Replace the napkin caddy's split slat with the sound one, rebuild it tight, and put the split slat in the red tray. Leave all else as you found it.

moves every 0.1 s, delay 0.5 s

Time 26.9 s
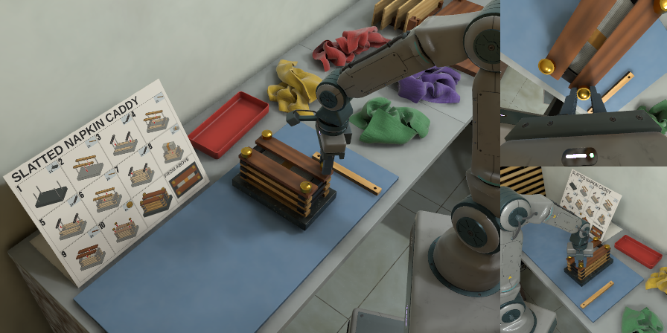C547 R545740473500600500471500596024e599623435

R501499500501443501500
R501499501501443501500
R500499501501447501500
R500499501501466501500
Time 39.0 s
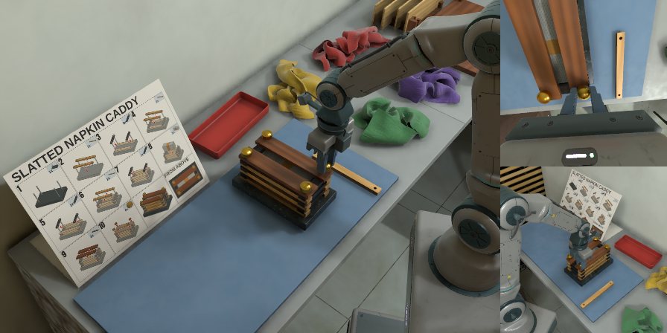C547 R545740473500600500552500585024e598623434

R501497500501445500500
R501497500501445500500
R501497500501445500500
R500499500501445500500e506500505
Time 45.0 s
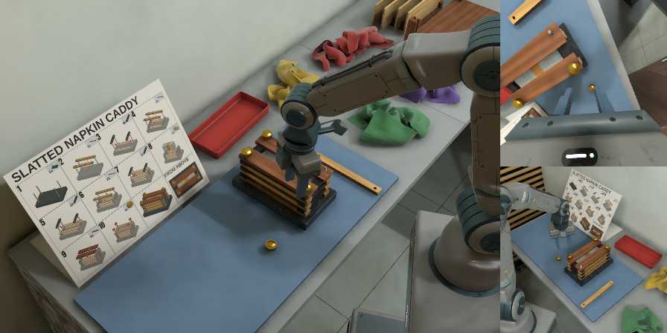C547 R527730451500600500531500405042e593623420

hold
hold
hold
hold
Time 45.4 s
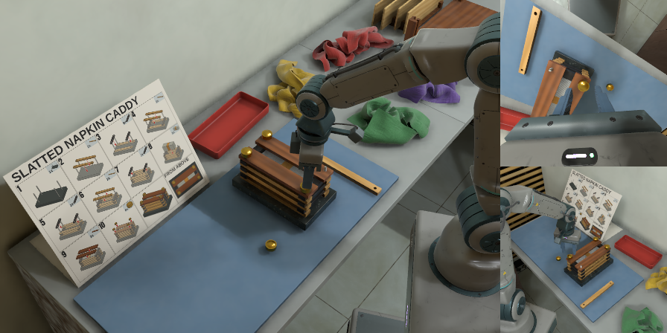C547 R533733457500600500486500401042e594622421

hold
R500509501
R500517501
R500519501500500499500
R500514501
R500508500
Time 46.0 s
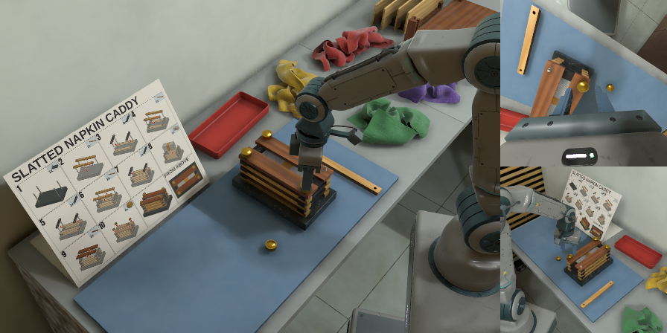C547 R533733457500600500486500401042e593622421

hold
hold
hold
R500500501500496500460
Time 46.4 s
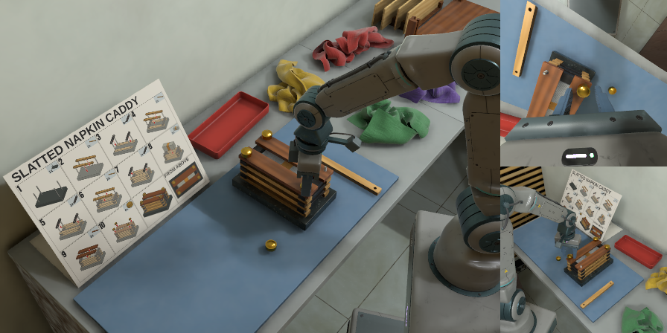C547 R533740458500600500487500401042e588624422

R500500501500489500460
R500500500500471500464
R500500500500454500500
R500500500500445500500
R500500500501443500500
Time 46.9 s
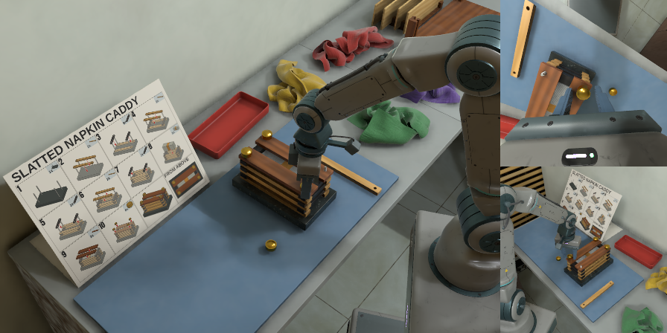C547 R533741457500600500486500401042e588624422

R500500500501443500500
R500500500500443500500
R500500500500443500500
R500500500500443500500
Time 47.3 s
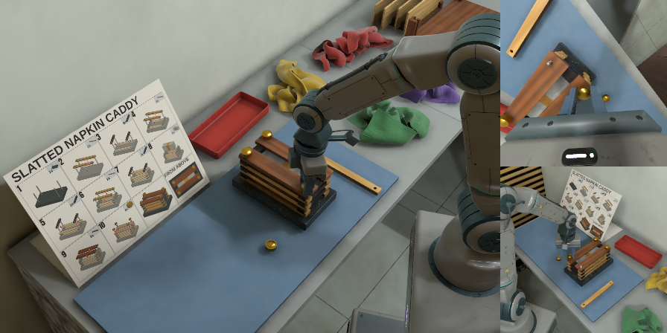C547 R533741458500600500526500403026e588624423

R501500499500443500500
R501500499500443500500
R501500499500443500500
R501500499500443500500
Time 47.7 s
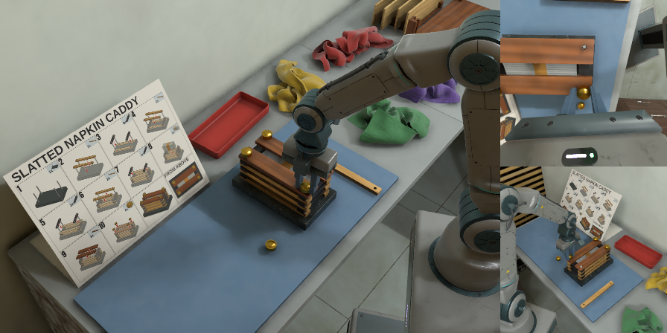C547 R533741458500600500589500454026e589624425

R501500499500443500500
R501500499500443500500
R501500500500443500500
R501500500501443500500
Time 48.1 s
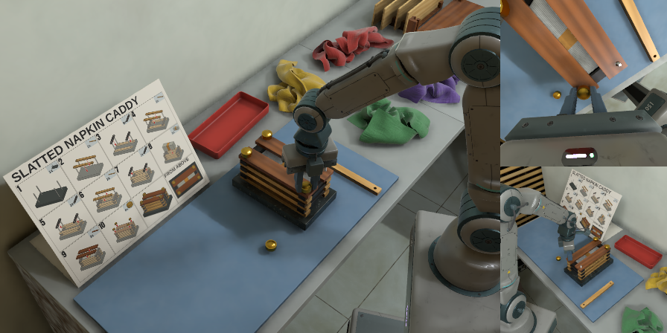C547 R533741458500600500590500544026e590624427

R501500500501443500500
R501500500501443500500
R501500500501443500500
R501500500501443500500
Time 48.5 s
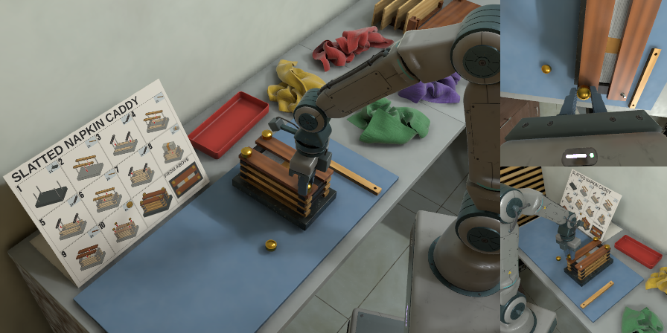C547 R532741458500600500527500596025e591624429

R501500500501443500500
R501500500501443500500
R501500500500443501500
R501500500500443501500
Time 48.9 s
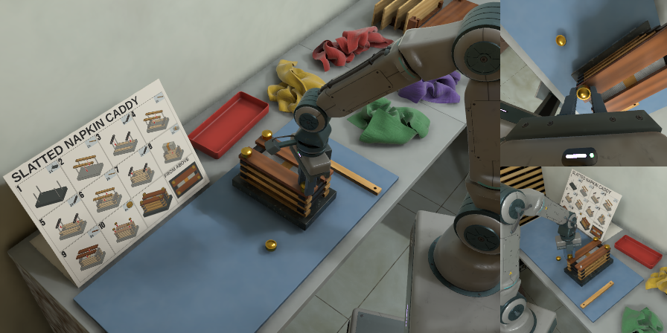C547 R533741458500600500447500585025e592624431

R500499500501443501500
R500499500501447500500
R500499500500466500500
hold
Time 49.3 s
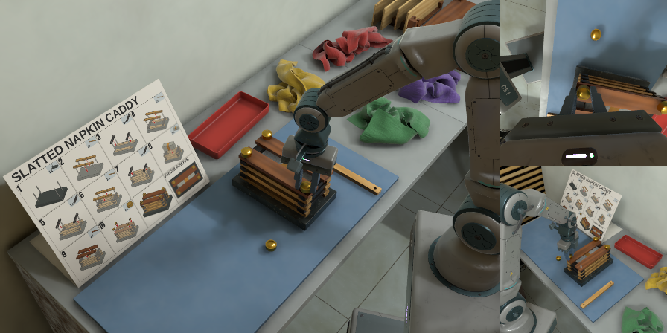C547 R533741458500600500402500517025e593624433

hold
hold
R500499500500504500510
R500499500500511500500
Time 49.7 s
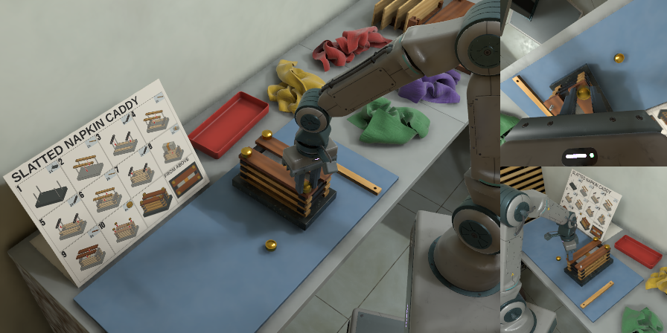C547 R533741458500600500418500443025e594624434

R500500500500529500500
R500500500500546500500
R500500500499555500500
R501500500499557500500
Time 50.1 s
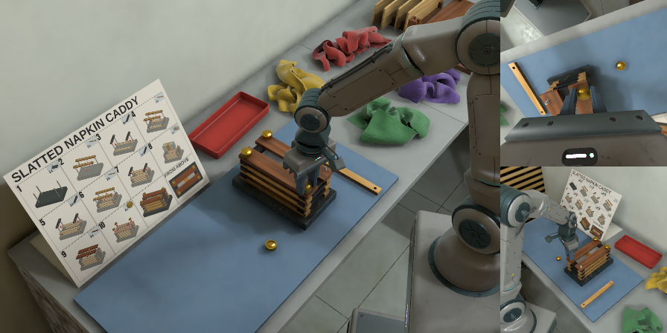C547 R533741458500600500420500440025e594624434

R501500500500557500500
R500500500500557500500
R500500500499557500500
R500501500499557500500
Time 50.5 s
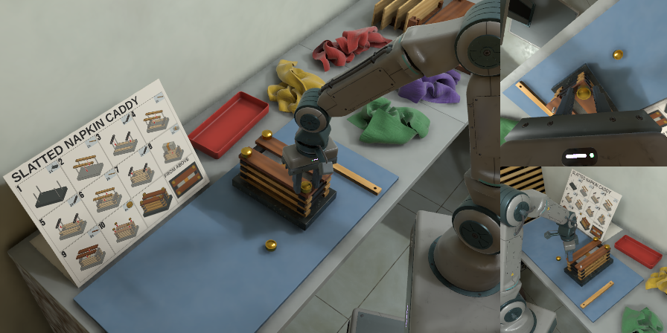C547 R533740458500600500401500485035e593624433

R500500500500557499500
R500500500500557499500
R500500500499556500500
R500500500499556500500
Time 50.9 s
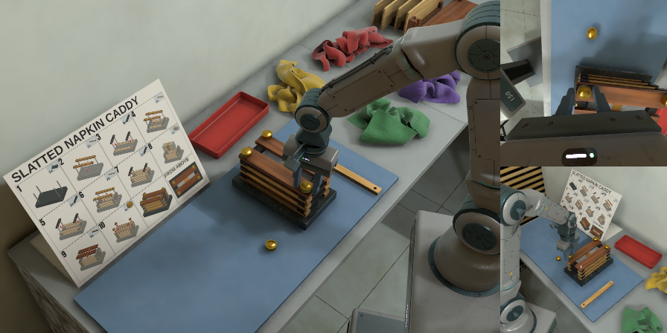C547 R533740457500600500416500555035e593624431

R500500500500557500500
R500500500500557500500e500500499
R500500501500557500500
R500500501499557500500
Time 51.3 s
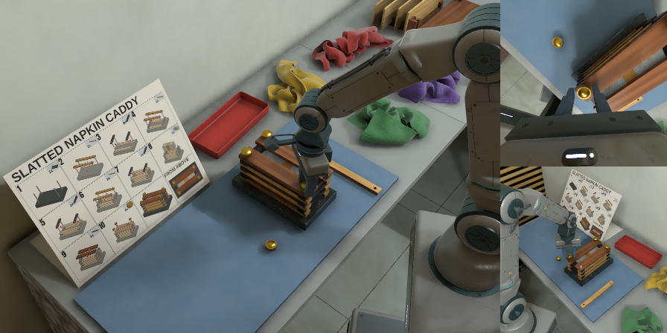C547 R533740457500600500485500599035e592624429

R500500500499557500500
R500500500500557500500
R500500500500557500500
R500500500500557500500
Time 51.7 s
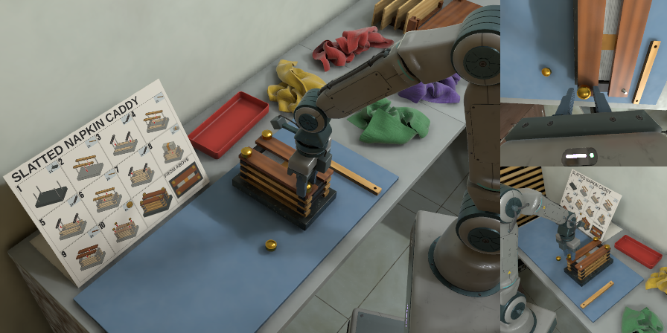C547 R533741457500600500563500578035e591624428

R500500500500557500500
R500500500500557500500
R500500500500557500500
R500500500500557500500
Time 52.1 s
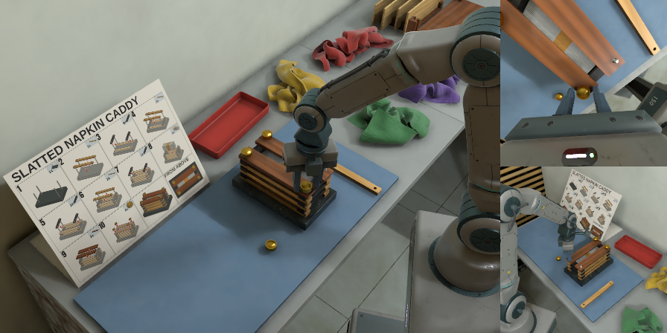C547 R533740458500600500600500506035e590624427

R501500500500557501500
R500500500500553501500
R500499500500533500500
R500500500500512500500
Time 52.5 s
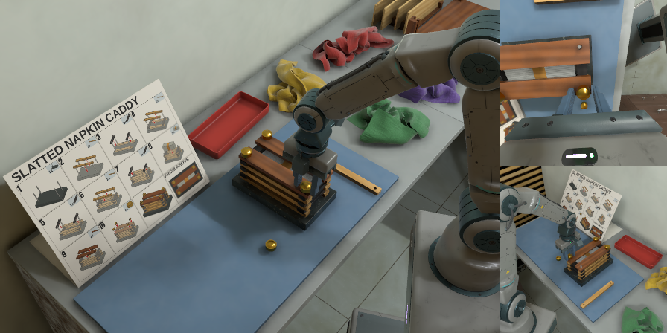C547 R533741457500600500563500423035e589624424

R500500500500502500500
hold
hold
R500500500500496500465
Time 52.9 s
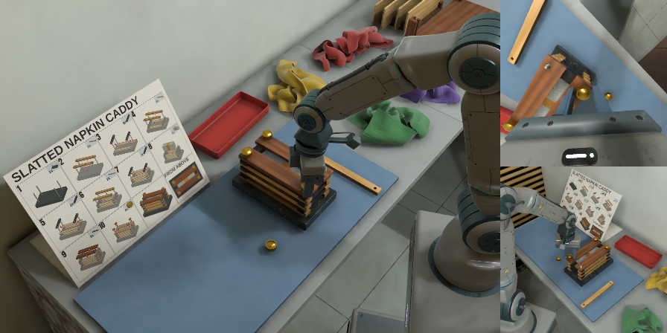C547 R533741457500600500497500400035e588624422

R500500500500489500500
R500500500500471500500
R500500500500453500500
R500500500500445500500
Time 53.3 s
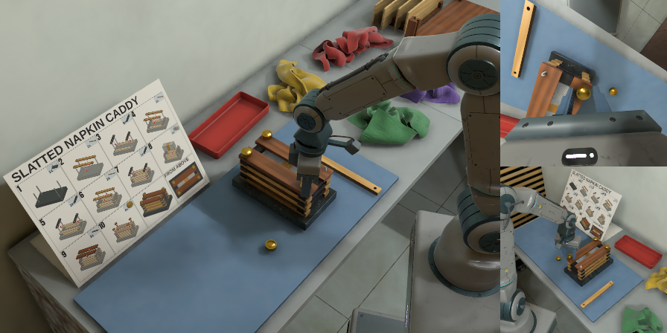C547 R533741457500600500486500401035e588624422

R500500500500443500500
R500500500500443500500
R500500500500443500500
R500500500501443500500
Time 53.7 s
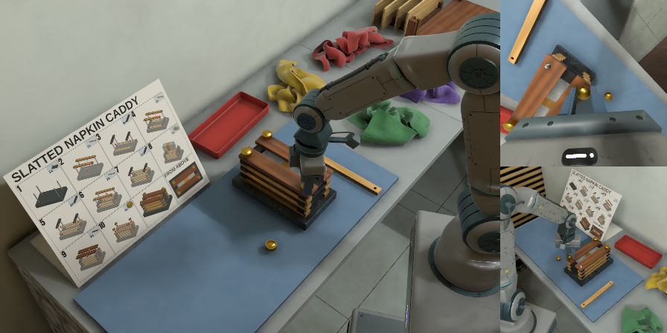C547 R533741458500600500526500403025e589624423

R500500500501443500500
R501500499500443500500
R501500499500443500500
R501500499500443500500
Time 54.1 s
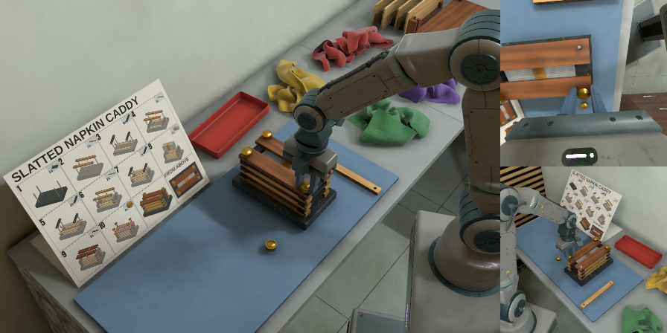C547 R533740458500600500589500454025e590624425

R501500499500443500500
R501500499500443500500
R501500499501443500500
R501500500501443500500
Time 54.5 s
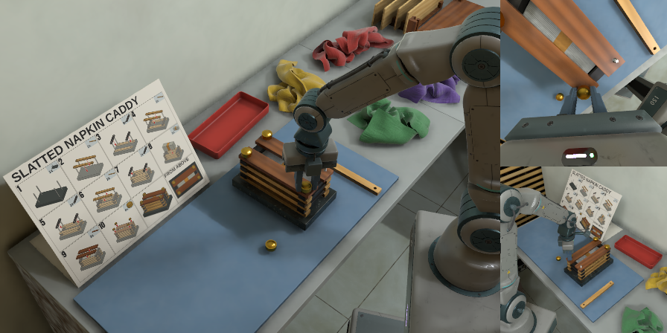C547 R533740458500600500597500525025e590624426

R501500500501443499500
R501500500501443499500
R501500500501443500500
R501500500500444500500
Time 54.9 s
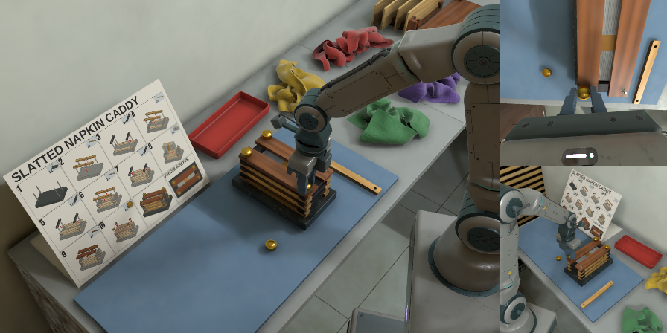C547 R532740458499600500537500593025e592624429

R501500500501444500500
R501500500501443500500
R501500500501443500500
R501500500500443500500
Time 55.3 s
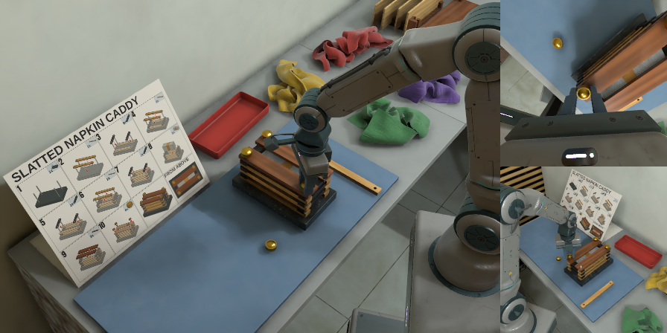C547 R533740458500600500465500594025e592624430

R501500500500443500500
R500500500500443500500
R500500500500447501500
R500500500500466501500
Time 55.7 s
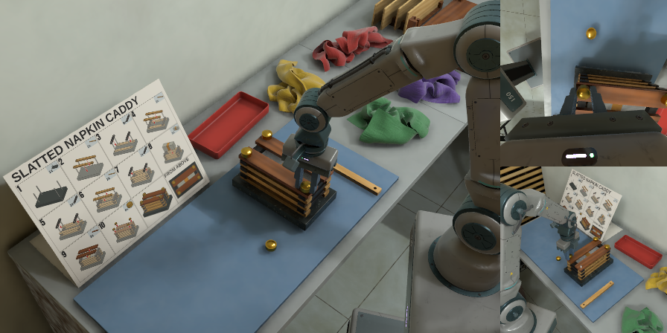C547 R533740458500600500404500528025e593624432

R500500500500487500500
R500500500500498500500
hold
R500500500500501500510
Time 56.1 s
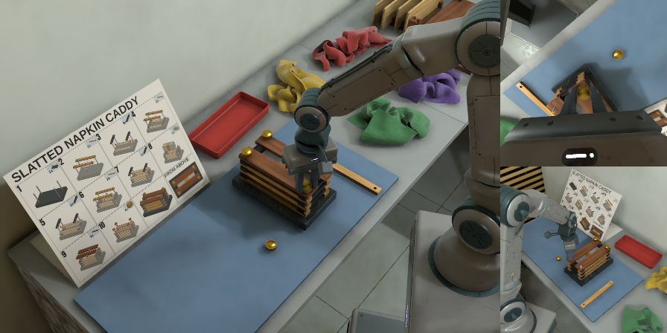C547 R533740458500600500410500457025e594624434

R500500500500504500500
R500500500500511500500
R500499500500528500500
R500500500500546500500
R500500500500555500500
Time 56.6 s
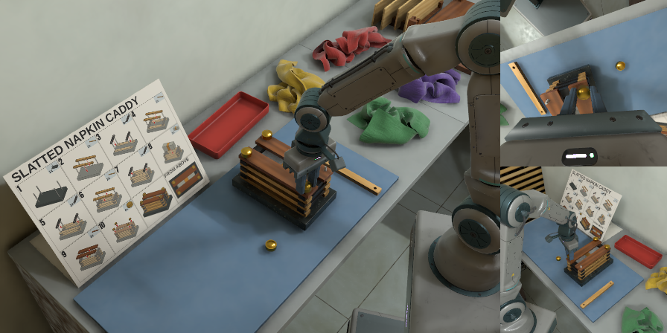C547 R533740458500600500420500439025e594624435

R500500500499557500500
R500500500499557500500
R500500500500557500500
R500500500500557500500
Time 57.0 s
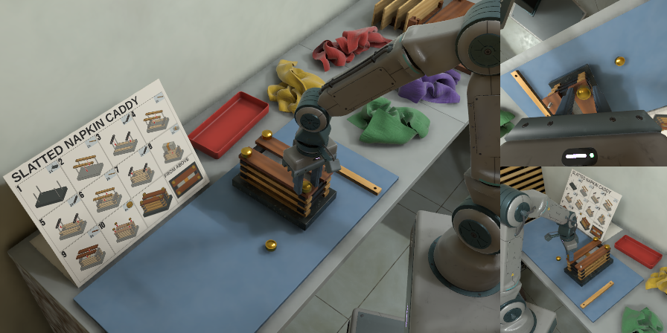C547 R533740458500600500410500457035e594624434

R500500500499557500500
R500500500499557500500
R500500500499557499500
R500500500500557499500
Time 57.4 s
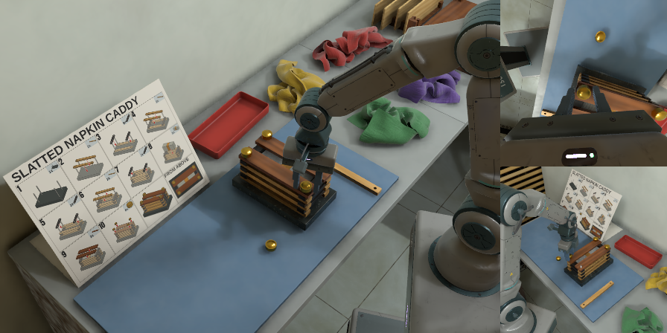C547 R533740458500600500407500536035e593624432

R500500500500557500500
R500500500500556500500
R501500500499556500500
R500500500499557500500
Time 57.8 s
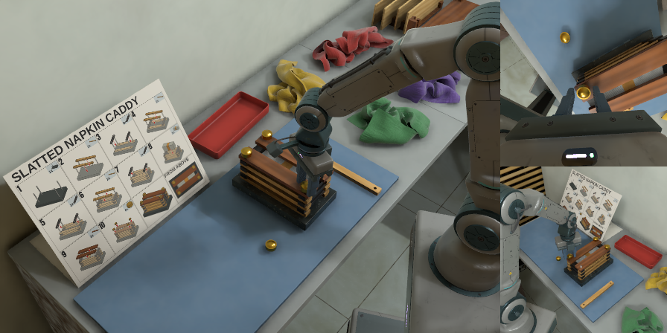C547 R533740458500600500465500594035e592624430

R500500500500557500500
R500500500500557500500
R500500500500557500500
R500500500500557500500e500500499
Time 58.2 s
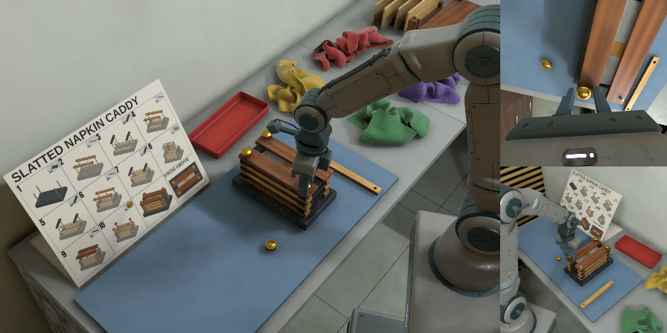C547 R533740458500600500554500584035e591624428

R500500500500557500500
R500500501499557500500
R500500500499557501500
R500500500500557500500
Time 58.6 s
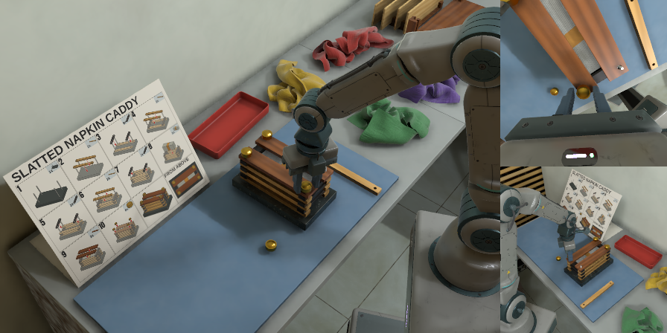C547 R533740457500600500596500526035e590624426

R500500500500557500500
R500500500500557500500
R500500500500553500500
R500500500500533500500
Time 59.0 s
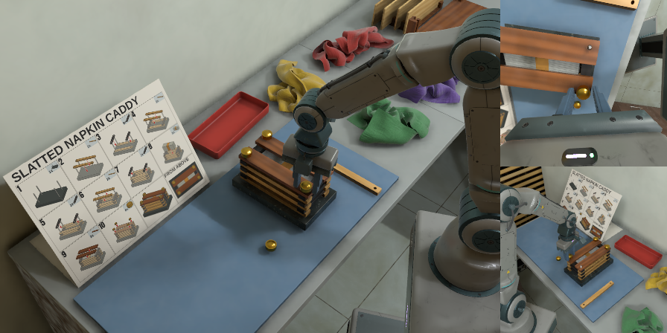C547 R533740458500600500578500438035e590624425

R500500500500512500500
R500500500500502500500
hold
R500500500500499500465
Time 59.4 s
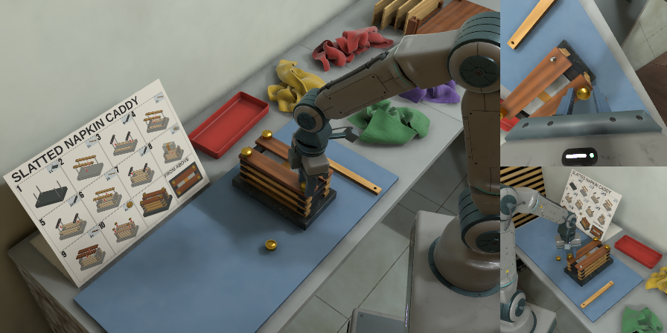C547 R533740458500600500506500400035e589624423

R500499500500496500500
R501499500500489500500
R501499500500471500500
R500499500500454500500
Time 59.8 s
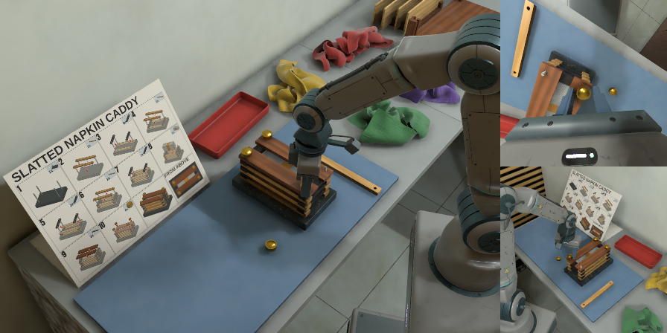C547 R533740457500600500486500401035e588624422

R500499500500445500500
R500499500501443500500
R500499500501443500500
R500499500500443500500
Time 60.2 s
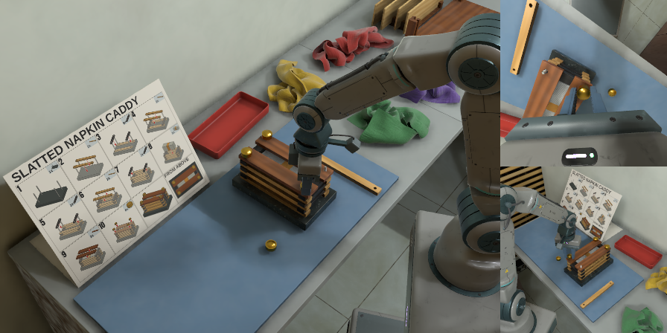C547 R533740457500600500499500400025e589624423

R500499500500443500500
R501499500500443500500
R501499500500443500500
R501499500500443500500
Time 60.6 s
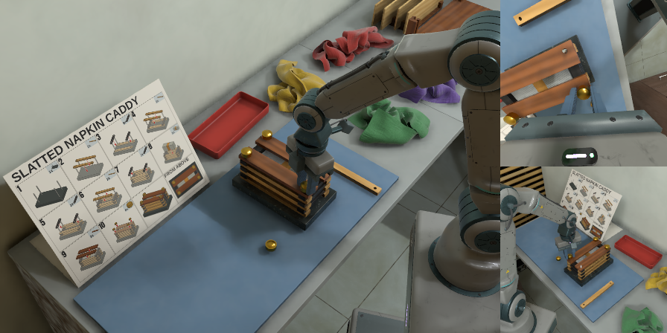C547 R533740458500600500563500422025e589624424

R501499500500443500500
R501499500500443500500
R501499500500443500500
R501499500501443500500
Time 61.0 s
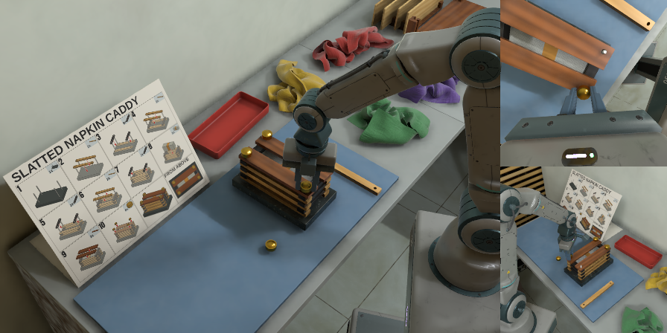C547 R533740458500600500600500505025e591624427

R501499500501443500500
R500499500500443500500
R500499500500443500500
R500499500501443500500
